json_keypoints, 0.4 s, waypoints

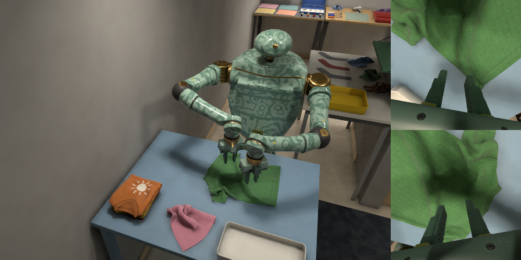R 442 -80 135, 0 0 -100, 55 -83 0, 32. L 532 42 131, 0 0 -100, -56 83 0, 30. Base. Camera 1438 135 1072, -75 -29 -60, -35 94 -2
{"right": {"points": [442.5, -79.4, 254.9, 427.6, -58.1, 134.8, 456.6, -101.8, 134.9]}, "left": {"points": [532.9, 42.5, 251.0, 518.4, 62.9, 131.0, 546.5, 21.8, 131.0]}, "base": [0.0, 0.0, 0.000]}

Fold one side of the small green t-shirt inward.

{"right": {"points": [509.2, -90.9, 270.4, 484.9, -77.9, 150.4, 533.6, -104.3, 150.4]}, "left": {"points": [533.4, 93.4, 265.5, 509.3, 105.7, 145.6, 556.0, 81.1, 145.3]}, "base": [0.1, 0.1, 0.000]}
